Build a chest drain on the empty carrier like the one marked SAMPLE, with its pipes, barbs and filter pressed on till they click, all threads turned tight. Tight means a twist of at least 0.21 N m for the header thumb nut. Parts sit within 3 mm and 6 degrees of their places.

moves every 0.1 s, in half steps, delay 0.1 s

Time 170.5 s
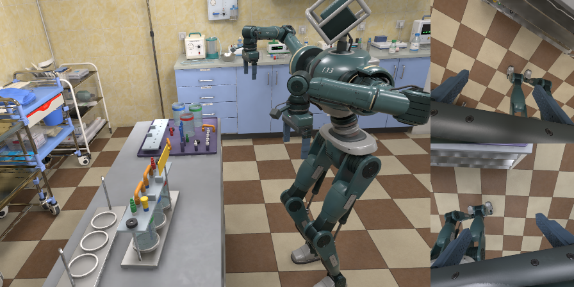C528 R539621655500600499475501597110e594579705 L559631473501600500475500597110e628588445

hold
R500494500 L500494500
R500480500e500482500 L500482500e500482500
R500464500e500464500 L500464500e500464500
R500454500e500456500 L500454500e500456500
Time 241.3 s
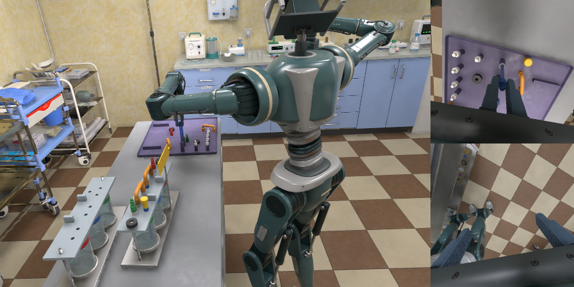C528 R603606623499600500578501563110e671565594 L452653581500600499400500500014e448600507

L500448498
L494446480
L486446454
L476450426
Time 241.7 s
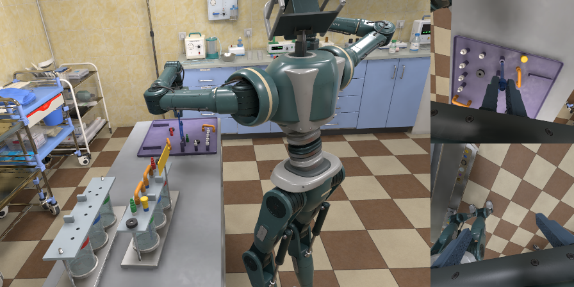C528 R603606624499600500578501563110e671565594 L452641580500600499400500500014e447594506

L469460410
L467470404
L467474402
L467476402
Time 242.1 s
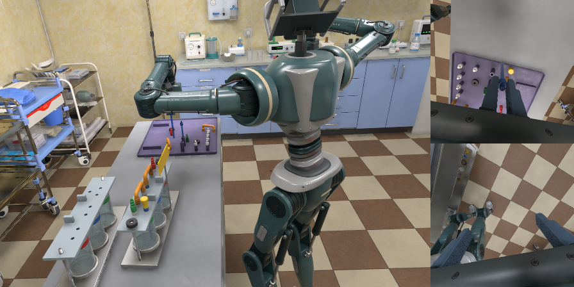C528 R603606623499600500578501563110e671565594 L444631559500600499400500500014e443591483

L465478402
L465480400
L465482400
L467482402
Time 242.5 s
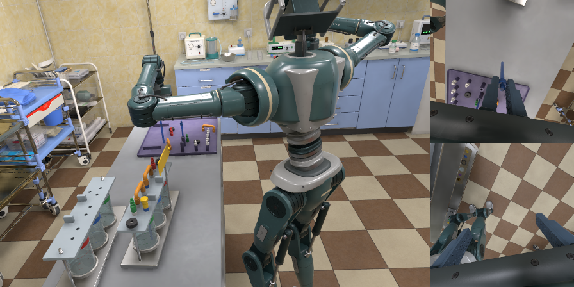C528 R603606623499600500578501563110e671565594 L438627540500600499400500500014e444590468

L467484400500500498500
L465484400
L465484400500500500500
L465484400
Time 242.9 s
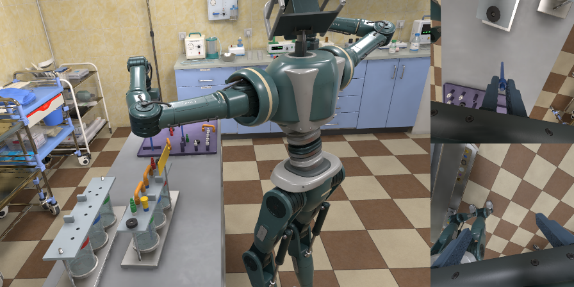C528 R603606623499600500578501563110e671565594 L431623518501600499400501500014e450588449

L467486400
L465486400
L465486400
L465488400
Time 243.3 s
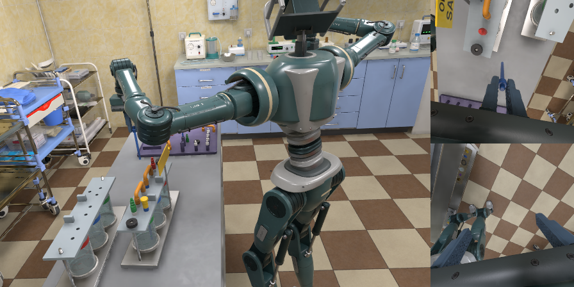C528 R603606623499600500578501563110e671565594 L423620495501600499400501500014e459587434

L465488400
L465488400
L465490400e526506472
L465492400e526504478
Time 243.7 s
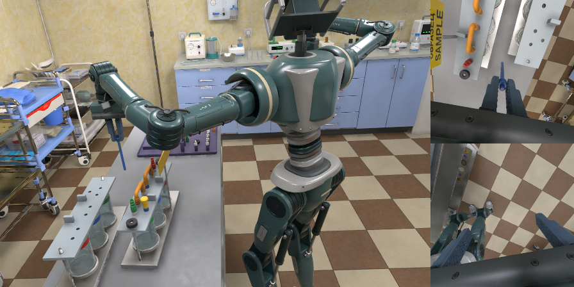C528 R603606623499600500578501563110e671565594 L416617473501600499400501500014e467586425

L465494398e526488480
L467496400e526472482
L467496398e518464488
L465500400e514466494
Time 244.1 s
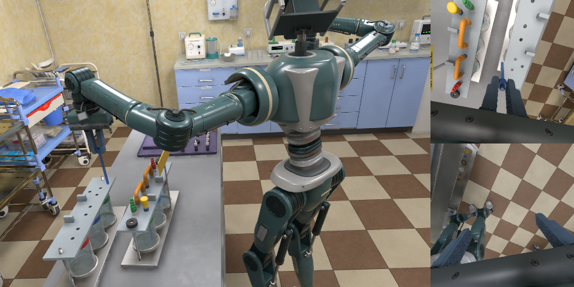C528 R603606623499600500578501563110e671565594 L408615448501600499400501500014e473581420

L465508402500500502500
L472518422
L480526446
L490522472
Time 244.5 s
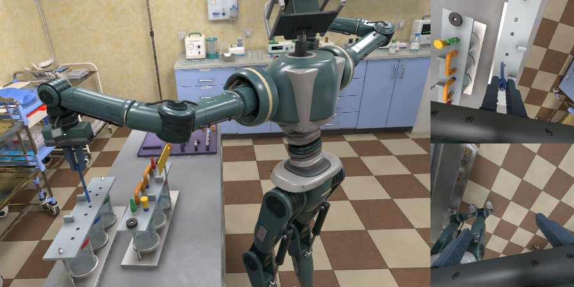C528 R603606623499600500578501563110e671566594 L401617429501600500400501500014e473579420

hold
L500502500
hold
hold
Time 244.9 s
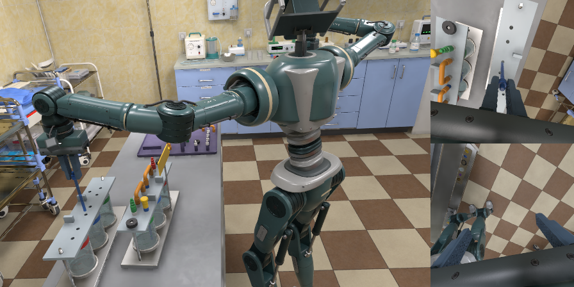C528 R603606623499600500578501563110e671566594 L400620427501600499400501500014e473579420

L500502502
L498508502
L498510502
L498512502
L500512500
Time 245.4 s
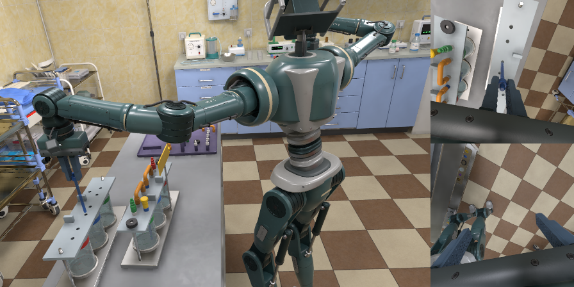C528 R603606623499600500578501563110e671566594 L400621427501600499400501500014e473579420

L500510500
L500510500
L500512500
hold
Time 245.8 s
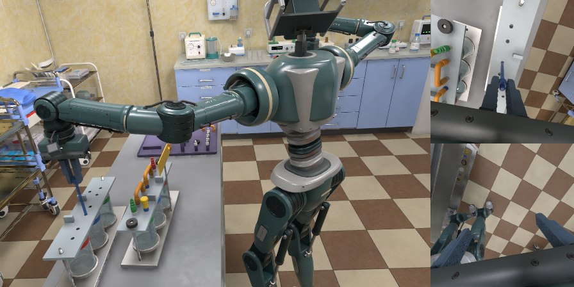C528 R603606623499600500578501563110e671566594 L400624427501600499400501500014e474579420

hold
hold
L500522500
L500548500
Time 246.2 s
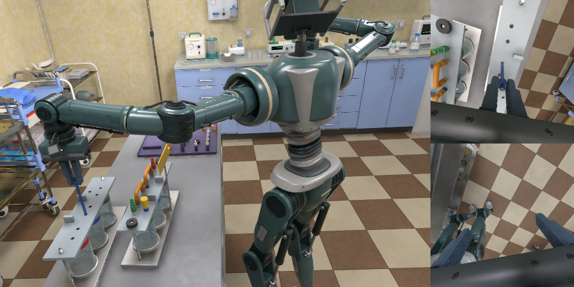C528 R603606623499600500578501563110e671566594 L400625427500600499400500500014e474579419

L500562500
L500566500
L500568500
L498568500e494514502
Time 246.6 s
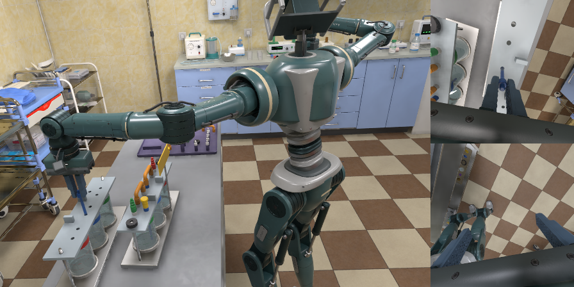C528 R603606623499600500578501563110e671566594 L400637427501600499400501500014e474580419

L500560500
L500548500
L500526500
L500508502
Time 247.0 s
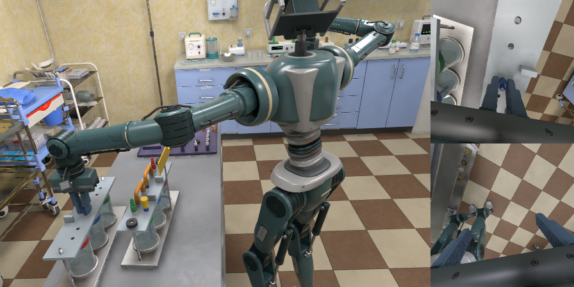C528 R603606623499600500578501563110e671566594 L400650427501600499400501500014e473582420

hold
hold
L500502500500500500514
hold
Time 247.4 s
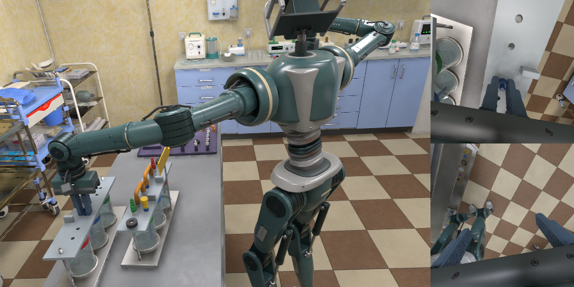C528 R603606623499600500578501563110e671566594 L400651427501600499400501500014e473582420

hold
hold
L500496498
L500488498
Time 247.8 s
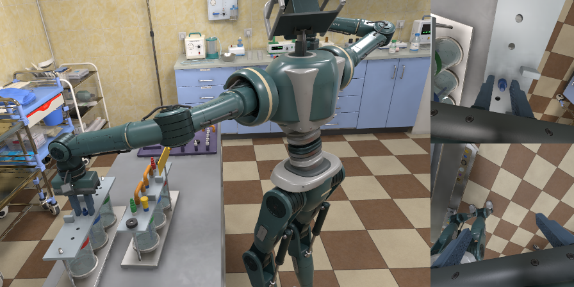C528 R603606623499600500578501563110e671566594 L400651427501600499400501500028e473582420

L500474504
L506454522
L514442542
L522452570
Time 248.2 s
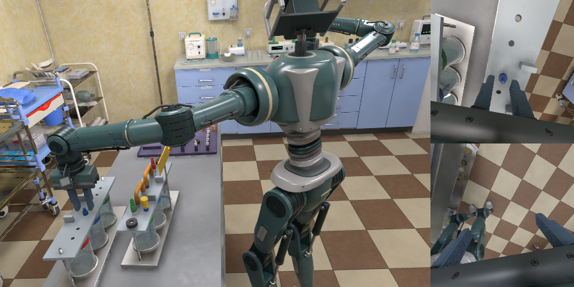C528 R603606623499600500578501563110e671566594 L401644430500600499400500500028e475580419

L529470592
L531484602e496506502
L533490602
L533494602
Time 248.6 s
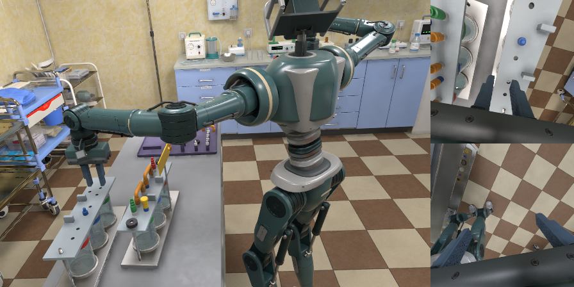C528 R603606623499600500578501563110e671566594 L407637450500600499400500500028e474581419

L533496604
L533498606
L533498604
L533498602
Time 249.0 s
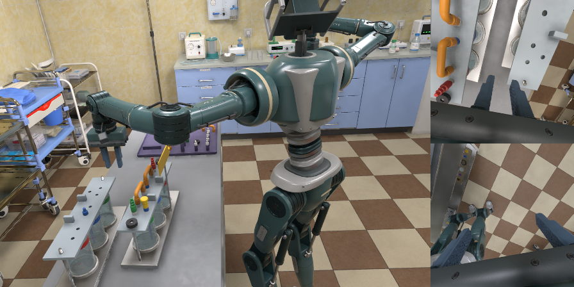C528 R603606623499600500578501563110e671566594 L413637470500600499400500500028e470582422

L533500602
L533502602
L533502604
L531502604
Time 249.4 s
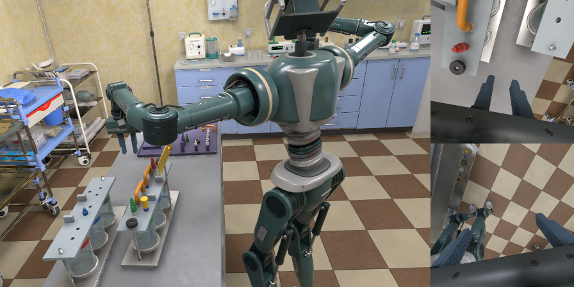C528 R603606623499600500578501563110e671566594 L421637493500600499400500500028e461586431

L531502604
L533504602e456522574
L535504604
L533502604
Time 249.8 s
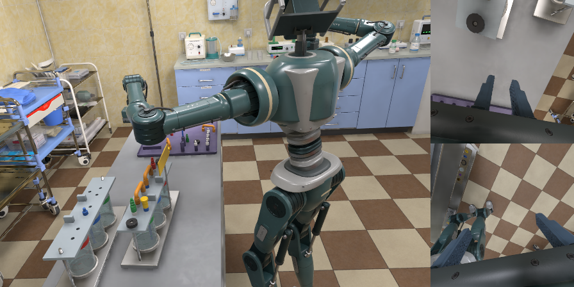C528 R603606623499600500578501563110e671566594 L428638516500600499400500500028e451592446

L533504602
L531504602
L531506602
L533508602
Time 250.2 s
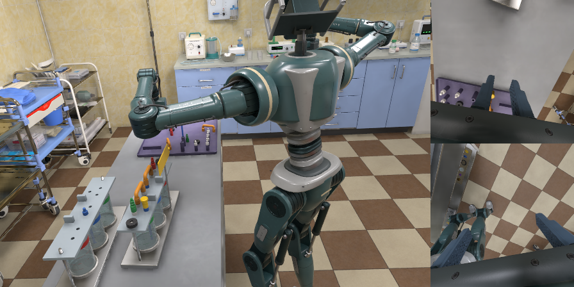C528 R603606623499600500578501563110e671565594 L435638539500600499400500500028e444596466

L533508602
L533508602
L533510602
L531512602
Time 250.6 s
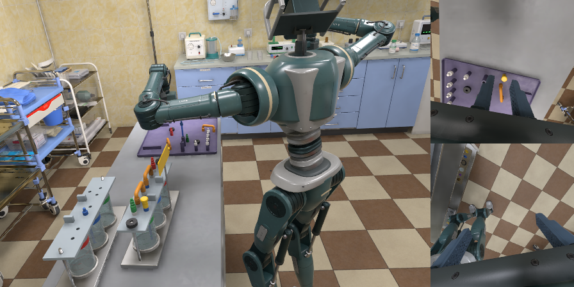C528 R603606623499600500578501563110e671565594 L443641564500600499400500500028e445600494

L531516602
L533520602
L531526594
L520532570
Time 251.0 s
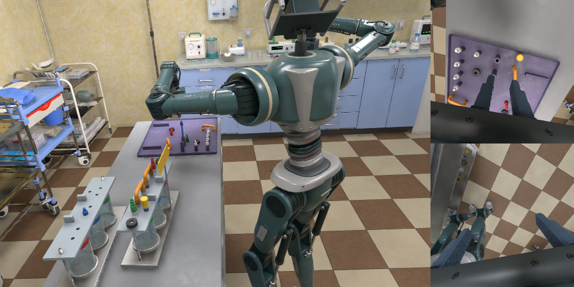C528 R603606623499600500578501563110e671565594 L449644584501600499400501500028e449600511

L512532546
L506522520
hold
L498500500
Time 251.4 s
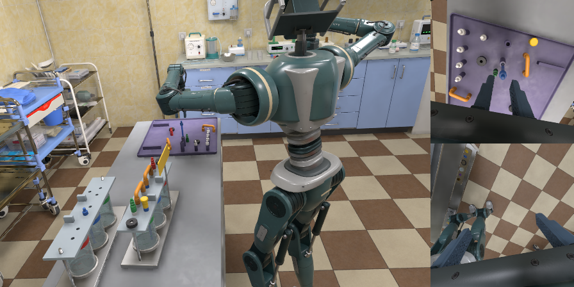C528 R603606623499600500578501563110e671565594 L453650595500600499400500500028e455602521

hold
L498502500
L498518500
L498536500498500502500
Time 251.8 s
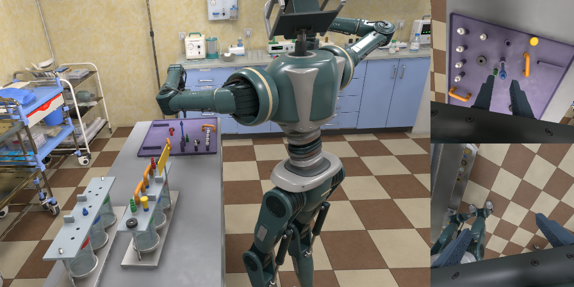C528 R603606623499600500578501563110e671565594 L452651595500600500400500500028e455602521

L500544502
L500538502
L500522500
hold
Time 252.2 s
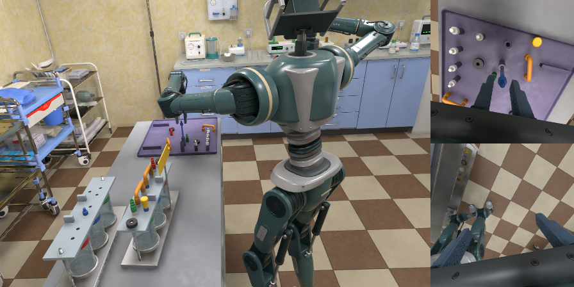C528 R603606623499600500578501563110e671566594 L452658595499600499400499500028e456605521

hold
hold
L500500500500500500482
hold
hold
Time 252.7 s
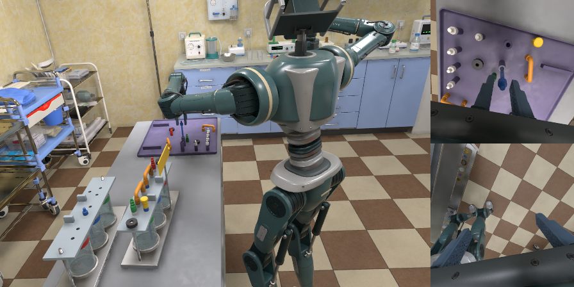C528 R603606623499600500578501563110e671566594 L452659595499600499400499500019e456606521

hold
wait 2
L500490500
L500470500
L500454500
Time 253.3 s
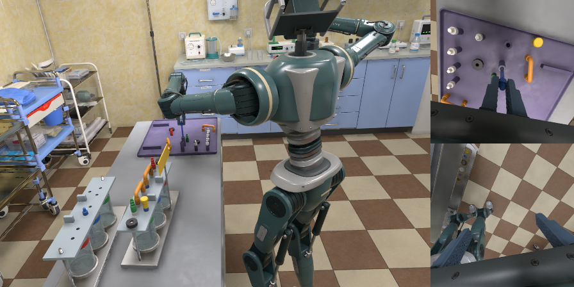C528 R603606623499600500578501563110e671566594 L452658595499600499400499500014e456604521

L502450500
L502448500
L500448500
L494446484
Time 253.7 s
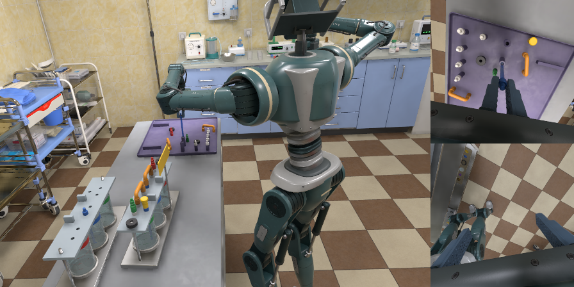C528 R603606623499600500578501563110e671566594 L452648595499600499400499500014e455600521

L484444458
L472448434
L463458416
L459466408e463472410
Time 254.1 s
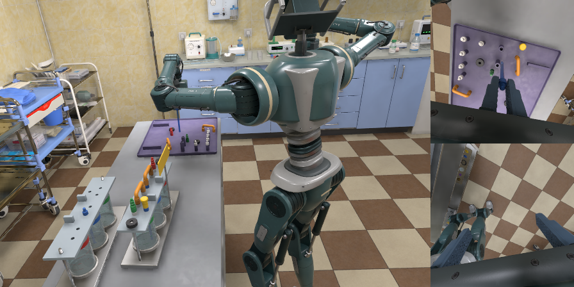C528 R603606623499600500578501563110e671566594 L449636587499600499400499500014e450596514

L459470404e469472408
L459474404500500498500e477484408
L459478404
L459480402
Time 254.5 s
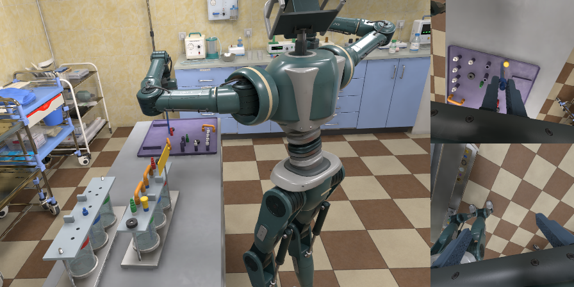C528 R603606623499600500578501563110e671565594 L440629566499600500400499500014e444591494

L459480404
L459482404
L457482402
L457482402
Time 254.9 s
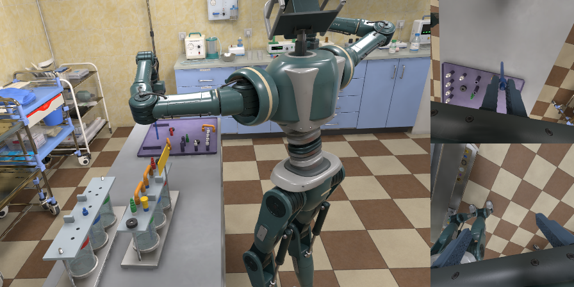C528 R603606623499600500578501563110e671566594 L430624542500600499400500500014e443590470

L459484402
L459486402
L459484402
L457484402
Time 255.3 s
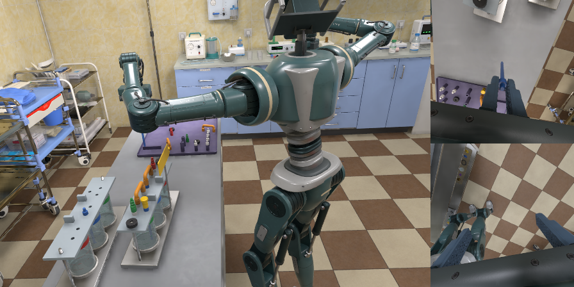C528 R603606623499600500578501563110e671566594 L422621523500600499400500500014e446589457

L457486402500500498500
L457488404
L457488402
L459488402
